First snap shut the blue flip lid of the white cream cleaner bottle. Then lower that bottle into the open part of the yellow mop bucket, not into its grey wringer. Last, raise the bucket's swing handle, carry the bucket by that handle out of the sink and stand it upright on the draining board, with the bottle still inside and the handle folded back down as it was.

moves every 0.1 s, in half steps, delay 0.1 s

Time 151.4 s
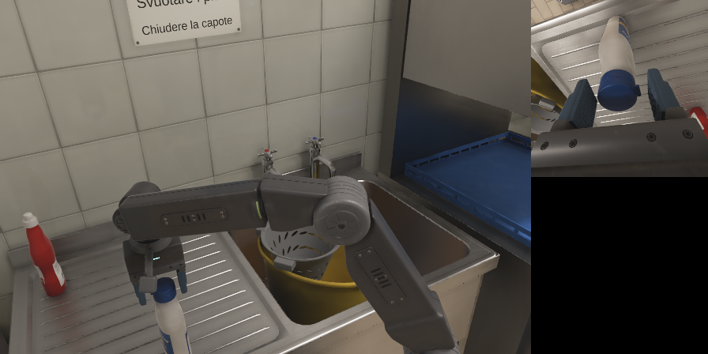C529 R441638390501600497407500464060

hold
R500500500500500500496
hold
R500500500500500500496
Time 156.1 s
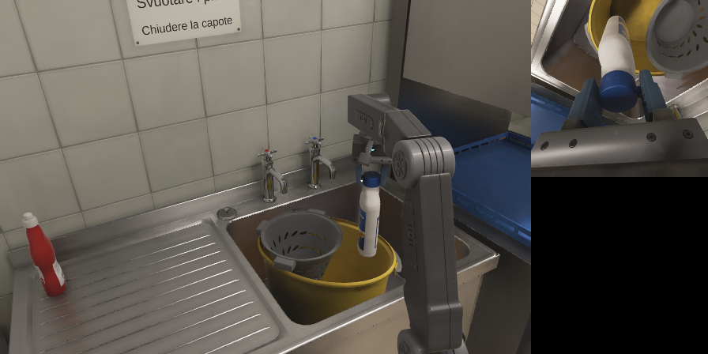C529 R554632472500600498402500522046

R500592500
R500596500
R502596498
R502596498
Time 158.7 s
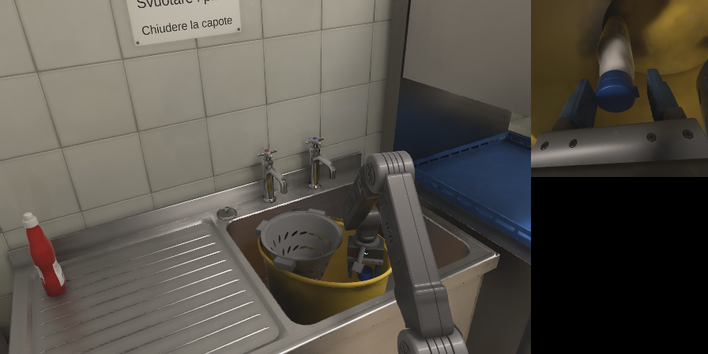C529 R554706472500600497402500521061

R500460500500500500496
R500434500
R500412502
R501404516500500500496
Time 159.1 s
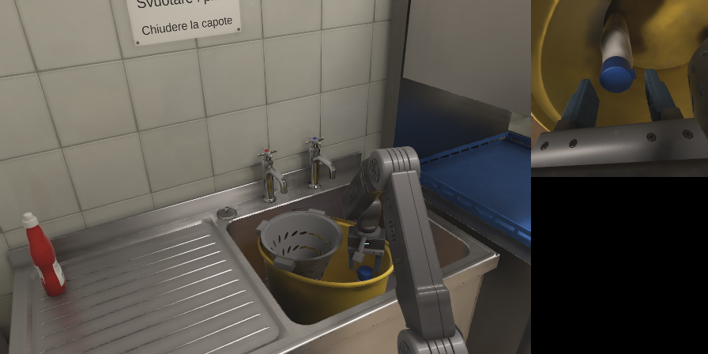C529 R554696472500600497402500521057

R500410535
R498442565498500500496
R496476592498498500500
R496498602500492502496
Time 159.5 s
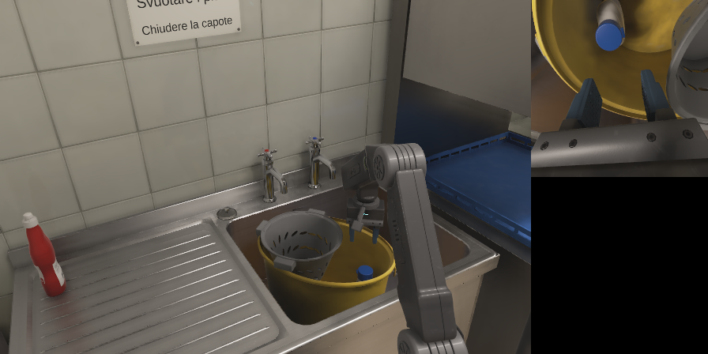C529 R554680482500600497402500521049

R497504596501484504497
R497508574499474508500
R497508551500468510500
R496506535500466510500
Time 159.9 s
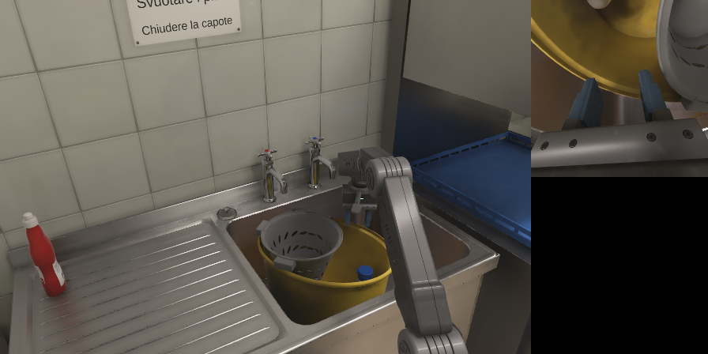C529 R553681500496600496400496507045

R497506527500466510500
R498508521500466510500
R499508516500466510500
R498506513500466510500
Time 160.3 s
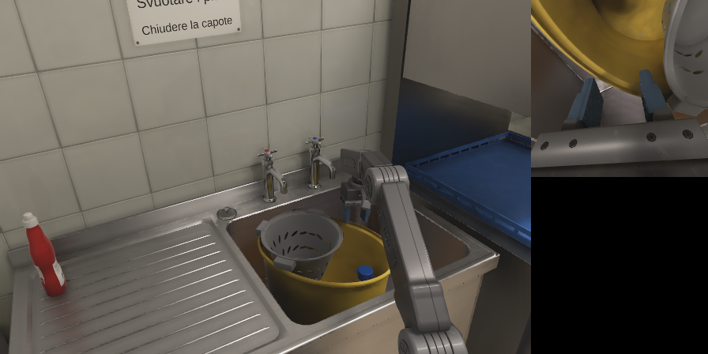C529 R553682506490599494402489481046

R498506511500466510500
R498506511500464510500
R498506511500464512500
R498506511500466512500
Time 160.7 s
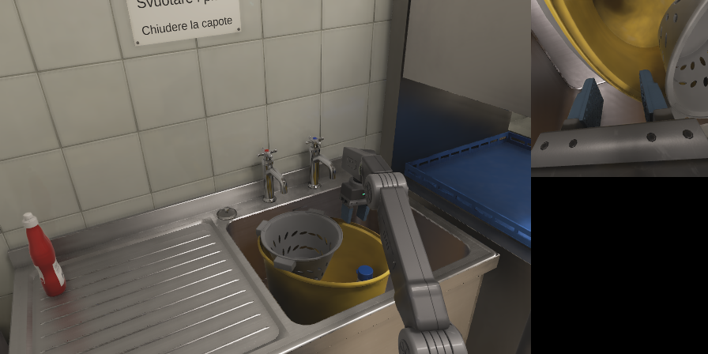C529 R552683508484598490412481457046

R499506508500466510500
R499506508500466510500
R499506508500466510500
R499506508499466508500
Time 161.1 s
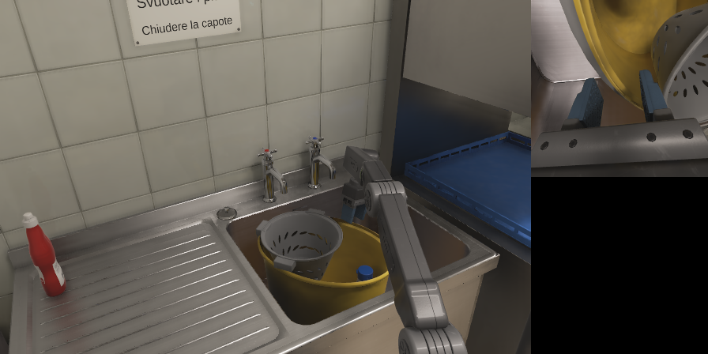C529 R552685510479597485428475436046

R499506508499470508500
R499504508499476508500
R499504506499482506500
hold
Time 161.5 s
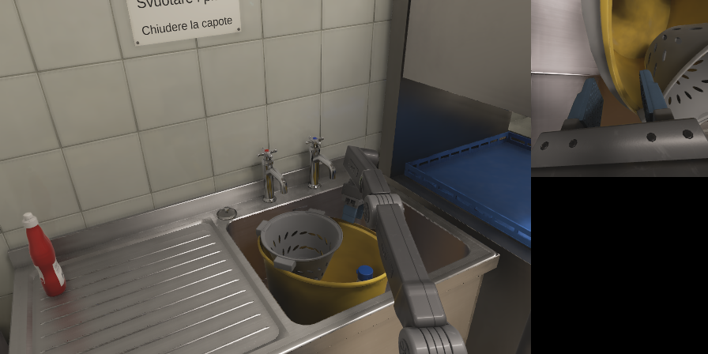C529 R552686512477595480444470422046

hold
R500500500500500500500
hold
R500502500
R500514500
R500528500
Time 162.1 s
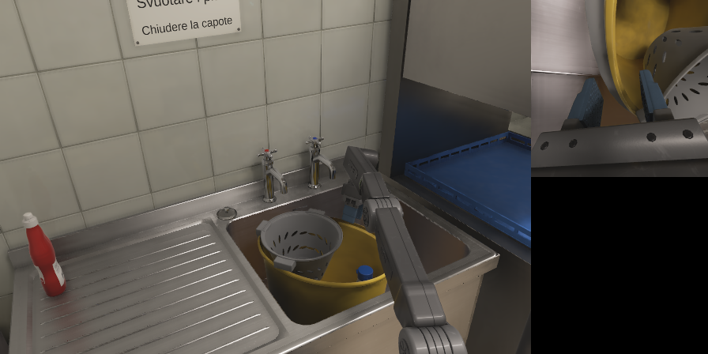C529 R552686512477595479446470421046

R500542500
R498550498
R493550493
R490544492
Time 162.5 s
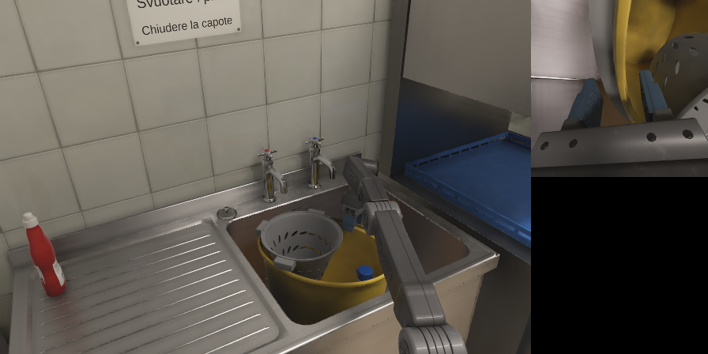C529 R551696512477595479446470421046

R493528493
R495516495
R493504493
R492494487
